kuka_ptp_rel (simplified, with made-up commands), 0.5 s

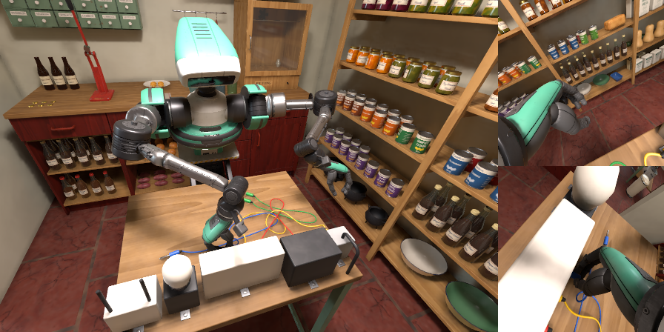R joints 111 12 -109 71 -83 93 -30, 570 -42 50, 3 34 -94, -7 -94 -34, 6, tips 15 37 124, 23 59 125, 6 57 125, -10 43 56, -22 42 51. L joints 128 74 -124 123 -132 103 -44, 482 409 108, 31 16 -94, -6 -98 -19, 23, tips 15 -27 125, 24 -66 126, 6 -66 125, -10 -40 66, -21 -39 59. Torso joints 207. Base. Camera 980 -132 658, -77 28 -58, 30 95 5

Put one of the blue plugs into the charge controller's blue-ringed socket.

R: PTP_REL {A1 -0.68, A2 -1.55, A3 0.01, A4 -3.88, A5 -0.13, A6 0.13, A7 -2.22}
R: GRIP(0.0)
R: SET_thumb({thumb_x -0.5, thumb_y -2.1, thumb_z 1.4})
R: SET_index({index_x 0.7, index_y 0.1, index_z 0.5})
R: SET_middle({middle_x 0.1, middle_y 1.1, middle_z 0.6})
L: PTP_REL {A1 -0.10, A2 -0.20, A3 -0.02, A4 -0.25, A5 0.06, A6 -0.13, A7 0.01}
L: GRIP(23.3)
